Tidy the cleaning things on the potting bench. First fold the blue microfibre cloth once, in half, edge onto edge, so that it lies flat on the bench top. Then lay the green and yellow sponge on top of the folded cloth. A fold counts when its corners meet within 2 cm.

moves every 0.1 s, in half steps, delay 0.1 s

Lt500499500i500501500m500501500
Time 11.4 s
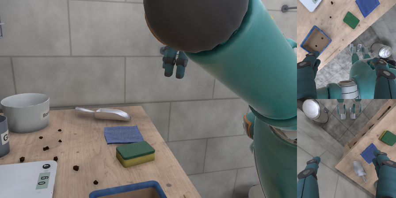C519 R524537461499600499450499414126t500425646i512574647m488574647e580493508 L520526379500600500550500587126t500575645i512426647m488426647e509498311

L495506512500504500500t500491500i500509500m500509500
L489516528500510500500t500488500i500512500m500512500e483502521
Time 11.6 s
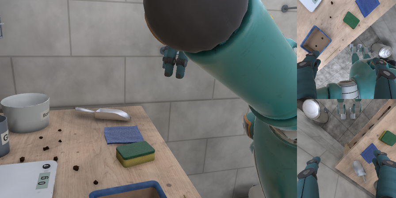C519 R524537461499600499450499414126t500425646i512574647m488574647e580493508 L519526379500600500550500586126t500574646i512427647m488427647e509498311

L480526544500516500500t500489500i500511500m500511500
L474534558500520500500t500492500i500511500m500511500
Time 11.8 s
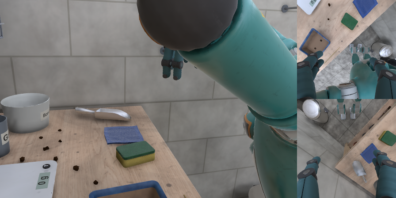C519 R524537461499600499450499414126t500425646i512574647m488574647e580493508 L518528383500600500555500584112t500565646i512436647m488436647e507498314

L473536565500522500500t500493500i500511500m500511500
L472538567500524500500t500494500i500511500m500511500
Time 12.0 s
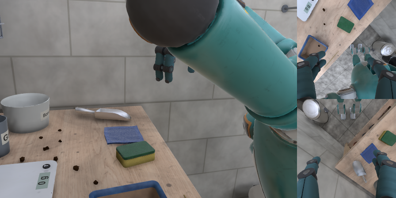C519 R524537461499600499450499414126t500425646i512574647m488574647e580493508 L515532389500600499561500579101t500560646i512442647m488442647e504498318

L470538568502524500500t500494500i500511500m500511500
L471538565502524501500t500494500i500511500m500511500
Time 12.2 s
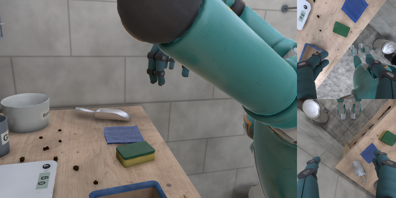C519 R524537461499600499450499414126t500425646i512574647m488574647e580493508 L512536397500600499568500573090t500556646i512449647m488449647e501498325

L471540565500524502500t500493500i500504500m500504500
L471540565500524500500t500492500i500504500m500504500e479506555
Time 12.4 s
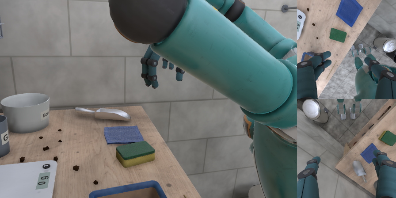C519 R524537461499600500450499414126t500425646i512574647m488574647e580493508 L509541404500600500575500566080t500553646i512455647m488455647e498499331

L473542563502524500500t500491500i500503500m500503500
L473544563502526501500t500500499
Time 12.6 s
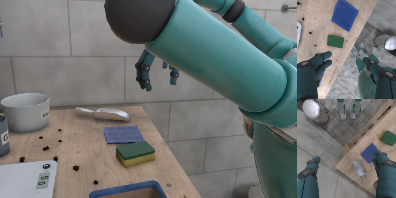C519 R524537461499600499450499414126t500425646i512574647m488574647e580493508 L505545411500600499581500559074t500548646i512456647m488456647e495500337

L474548560502524501500t500492499i500510499m500510499
L476552558500520502500t500497500i500501500m500501500
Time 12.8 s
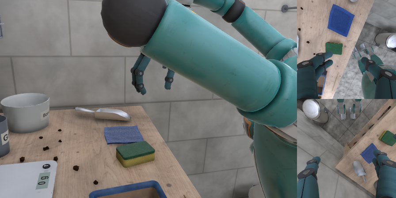C519 R524537461499600500450499414126t500425646i512574647m488574647e580493508 L503550418500600500586500551071t500546646i512459647m488459647e493501343

L477556554500520500500t500499500i500500499m500500499
L478560551502520500500t500499500i500497500m500497500e486526543
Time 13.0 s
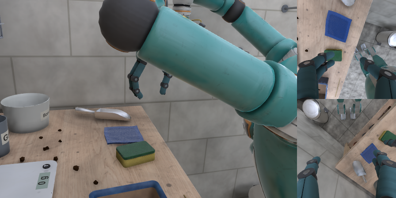C519 R524537461499600500450499414126t500425646i512574647m488574647e580493508 L500556424500600499590500544063t500542646i512462647m488462647e491504349

L479564547502518501500t500499500e489524538
L480564544500518502500
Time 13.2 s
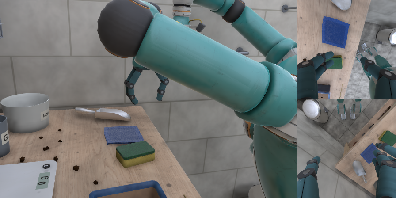C519 R524537461499600500450499414126t500425646i512574647m488574647e580493508 L498563430500600500593500537065t500543645i512460646m488460646e489507354

L483558539500516500500
L486550533502514500500
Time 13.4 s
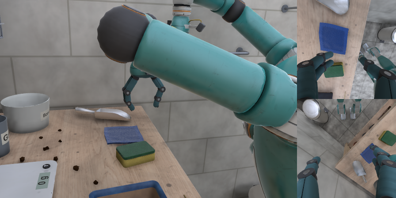C519 R524537461499600499450499414126t500425646i512574647m488574647e580493508 L496570434500600499595500530065t500542646i512460646m488460646e488510359

L491532521502510501500
L496512509
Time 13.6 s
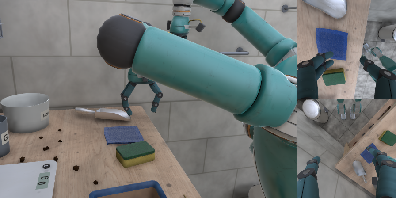C519 R523537461499600499450499414126t500425646i512574647m488574647e580493508 L494575438500600500597500526065t500542646i512460646m488460646e487513363

L498502500500500500500
L500500498
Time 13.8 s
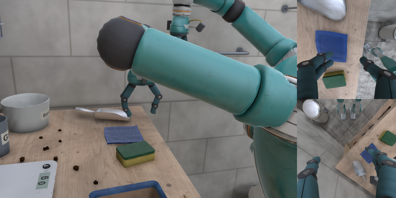C519 R524537461499600499450499414126t500425646i512574647m488574647e580493508 L494576438500600500597500525065t500542646i512460646m488460646e487514364

Lt500499500i500501500m500501500
L500506500t500491500i500509500m500509500
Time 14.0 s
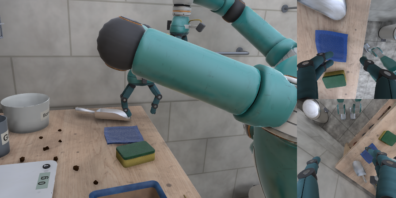C519 R524537461499600499450499414126t500425646i512574647m488574647e580493508 L494576438500600500597500525065t500542646i512460646m488460646e487514364

L498518500t500488500i500512500m500512500
L496528501t500488500i500512500m500512500
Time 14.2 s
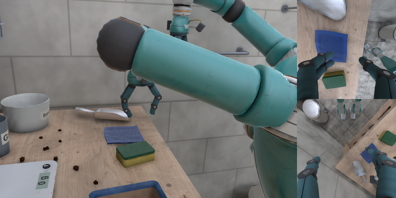C519 R524537461499600499450499414126t500425646i512574647m488574647e580493508 L494577438500600500597500525056t500537646i512464647m488464647e487515364

L496530499t500488500i500512500m500512500
L498528499t500495499i500503499m500503499
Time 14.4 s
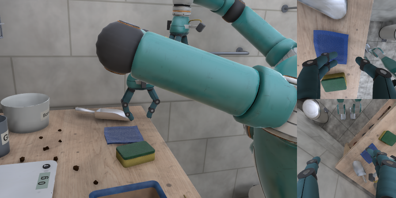C519 R524537461499600499450499414126t500425646i512574647m488574647e580493508 L493581438500600500597500525041t500530646i512471647m488471647e486516364

L496528501t500487496i500510498m500510498
L496528501t500497500i500502500m500502500
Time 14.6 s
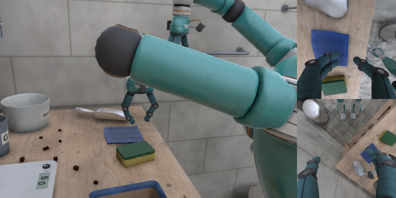C519 R524537461499600499450499414126t500425646i512574647m488574647e580493508 L493584438500600500597500525033t500525645i512475646m488475646e486518364

L498530500t500490497i500508498m500508498
L498528500t500503502i500498501m500498501
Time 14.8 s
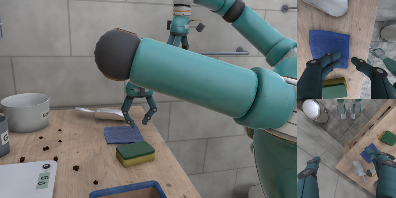C519 R524537461499600499450499414126t500425646i512574647m488574647e580493508 L493587438500600500597500525024t500520644i512479646m488479646e485519364

L498524499t500495499i500504499m500504499
L500522500t500505502i500498501m500498501
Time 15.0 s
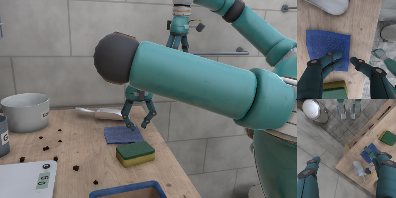C519 R524537461499600499450499414126t500425646i512574647m488574647e580493508 L492590438500600500597500525022t500519644i512480645m488480645e485521364

L500520500e499500504
L498520500i500498501m500498501e501502504
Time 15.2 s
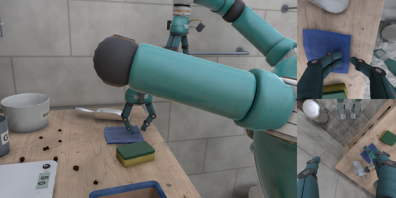C519 R524537461499600499450499414126t500425646i512574647m488574647e580493508 L493592438500600500597500525022t500519645i512480646m488480646e485522364

L498518500
L500514500
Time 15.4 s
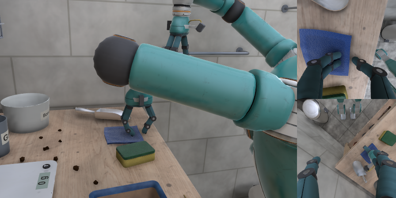C519 R524537461499600499450499414126t500425646i512574647m488574647e580494508 L492594438500600500597500525025t500522645i512480646m488480646e485522365

Lm500498501
Li500498501
